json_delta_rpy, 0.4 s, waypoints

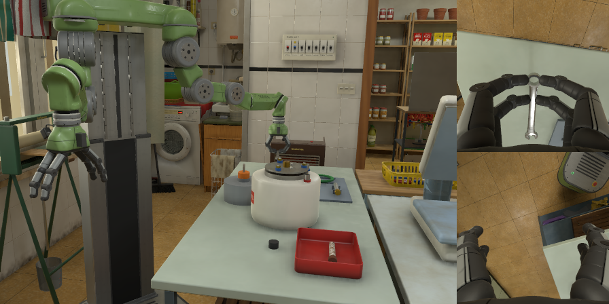R 511 -377 208, 0 -1 -100, -38 92 -1, 126, tips 19 -86 139, 18 86 140, -18 86 139, -18 -86 139. L 82 746 68, 3 -2 -100, 69 72 1, 13, tips 18 16 130, 18 -13 130, -18 -11 130, -18 12 130. Base. Camera 1479 -674 503, -76 61 -21, 62 78 1

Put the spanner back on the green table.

{"right": {"position": {"x": -0.1, "y": -0.2, "z": -0.3}, "rotation": {"roll": 0.0, "pitch": 0.1, "yaw": 0.0}, "thumb": {"thumb_x": 0.0, "thumb_y": -0.1, "thumb_z": 0.4}, "index": {"index_x": 0.0, "index_y": 0.4, "index_z": -0.2}, "middle": {"middle_x": 0.0, "middle_y": 0.3, "middle_z": -0.6}, "ring": {"ring_x": 0.0, "ring_y": 0.3, "ring_z": -0.4}}, "left": {"position": {"x": -32.3, "y": 0.4, "z": -8.3}, "rotation": {"roll": 0.2, "pitch": 0.3, "yaw": -4.0}, "grip": 0.00, "thumb": {"thumb_x": 0.1, "thumb_y": -12.0, "thumb_z": -7.8}, "index": {"index_x": 0.0, "index_y": 18.5, "index_z": -12.2}, "middle": {"middle_x": 0.0, "middle_y": 17.6, "middle_z": -12.5}, "ring": {"ring_x": 0.0, "ring_y": -18.9, "ring_z": -12.7}}, "base": {"forward": 0.0, "left": 0.1, "turn_left": 0.0}}
